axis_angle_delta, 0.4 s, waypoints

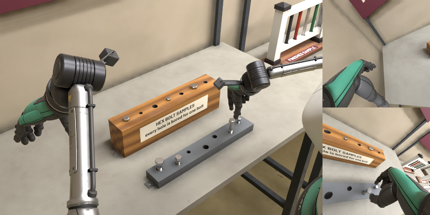R 388 -417 119, -1 0 -100, 60 -80 0, 18, tips 15 24 124, 15 70 126, 6 44 74, -10 40 66, -21 39 59. L 577 144 354, 0 0 -100, -100 0 0, 96, tips 15 12 123, 21 -106 124, 4 -106 125, -13 -107 122, -28 -104 102. Base. Camera 132 515 837, 39 -70 -60, -88 -48 -1

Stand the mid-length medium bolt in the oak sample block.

right position: 0.0 -0.1 -2.3; rotation: 0.21 0.94 -0.27 0.1; thumb: 0.0 0.0 0.0; index: 0.0 0.0 0.0; middle: 0.0 0.0 -0.1; ring: 0.0 0.0 0.0; little: 0.0 0.0 0.0
left position: 0.0 0.0 0.0
base: 0.0 0.0 0.0
